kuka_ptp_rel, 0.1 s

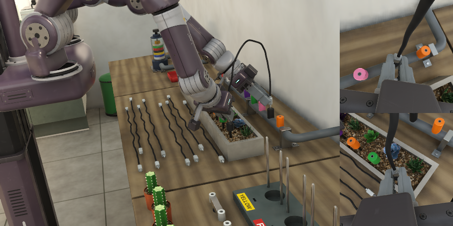R joints 21 34 55 76 -83 -41 23, 502 -204 125, 49 51 -71, 71 -70 -1, 11. L joints -26 68 24 46 -49 -4 47, 656 -118 115, 60 -36 -71, -49 -87 2, 11. Torso joints 832. Base. Camera 196 -1249 589, 13 92 -37, 98 -18 -12

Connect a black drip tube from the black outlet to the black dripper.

R: PTP_REL {A1 -0.04, A2 0.44, A3 0.19, A4 -0.38, A5 0.30, A6 -0.02, A7 -0.35}
R: GRIP(0.0)
L: PTP_REL {A1 0.02, A2 0.64, A3 -0.37, A4 -0.28, A5 0.00, A6 0.00, A7 -0.02}
L: GRIP(0.0)
